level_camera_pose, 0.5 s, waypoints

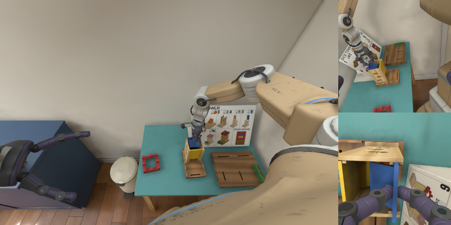R 146 669 434, 0 100 0, -8 0 100, 0, tips 0 -8 145, 0 8 146. L -226 326 141, 88 43 18, 10 22 -97, 126, tips 0 75 146, 0 -74 147. Base. Camera 864, 0 72 69, 100 0 0
R536667358500600500492500600000t500500500i500500500 L443582285588543518510522403126t500500500i500500500 B500500500

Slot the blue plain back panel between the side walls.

R537672358500600501492499600000t500513494i500479489 L443582285589543518510522403126
